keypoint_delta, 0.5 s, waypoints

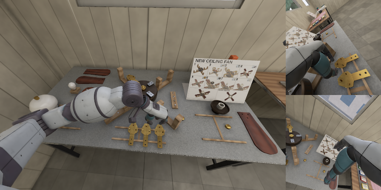R 391 102 218, 0 100 0, 16 0 99, 119, tips 21 -14 152, 30 130 154, 6 130 155. L 73 527 264, 0 100 2, -100 0 -3, 19, tips 21 -31 153, 23 -86 154, 9 -54 93. Base. Camera 613, 0 75 67, 100 0 0

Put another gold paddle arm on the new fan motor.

R500501499499499501499499501 L524533449495500501503501491t500500500i501501500m500499499 B500500500
